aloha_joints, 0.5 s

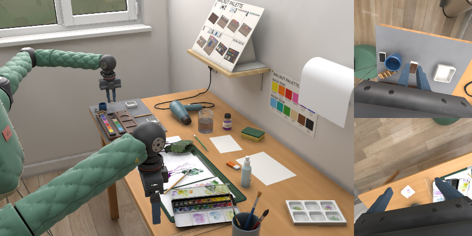R joints 97 85 -82 110 96 -104 25, 608 -607 191, 0 0 -100, 0 100 0, 110. L joints 89 85 -87 122 91 -91 -48, 583 510 60, 0 0 -100, 100 10 0, 18. Torso joints 459. Base. Camera 483 -1450 857, 21 88 -43, 97 -24 -2
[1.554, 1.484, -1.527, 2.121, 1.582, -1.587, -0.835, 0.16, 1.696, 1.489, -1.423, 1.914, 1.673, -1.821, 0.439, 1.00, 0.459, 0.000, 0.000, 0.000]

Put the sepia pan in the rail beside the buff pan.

[1.621, 1.380, -1.549, 2.207, 1.617, -1.616, -0.620, 0.00, 1.685, 1.489, -1.412, 1.914, 1.672, -1.821, 0.439, 1.00, 0.459, 0.000, 0.000, 0.000]
